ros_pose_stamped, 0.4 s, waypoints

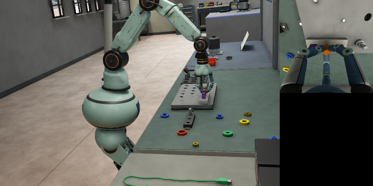R 425 -182 63, -1 0 -100, 76 65 0, 12, tips 0 -13 145, 12 7 145, -13 8 145. Base. Camera 30 -1770 572, 3 96 -29, 99 -7 -11
pose: {position: {x: 0.4245, y: -0.1820, z: 0.0628}, orientation: {x: -0.421, y: -0.907, z: 0.000, w: 0.004}}
gripper: {position: 0.0116}
thumb: {thumb_x: 0.0000, thumb_y: -0.0130, thumb_z: 0.1451}
index: {index_x: 0.0117, index_y: 0.0068, index_z: 0.1449}
middle: {middle_x: -0.0128, middle_y: 0.0077, middle_z: 0.1448}
base: {forward: 0.0000, left: 0.0000, turn_left: 0.000}

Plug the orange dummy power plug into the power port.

pose: {position: {x: 0.4241, y: -0.1818, z: 0.0483}, orientation: {x: -0.420, y: -0.907, z: 0.000, w: 0.006}}
gripper: {position: 0.0246}
thumb: {thumb_x: 0.0000, thumb_y: 0.0135, thumb_z: 0.1275}
index: {index_x: -0.0209, index_y: -0.0118, index_z: 0.1169}
middle: {middle_x: 0.0206, middle_y: -0.0121, middle_z: 0.1157}
